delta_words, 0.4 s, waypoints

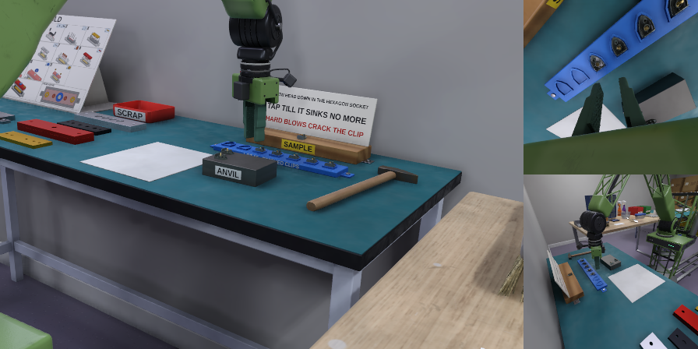R -4 291 1182, 2 100 1, 58 -1 -81, 28. Camera 338, 1 30 95, 100 -5 0

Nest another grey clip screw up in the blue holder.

R left 29 up 11 near 52 cw 29
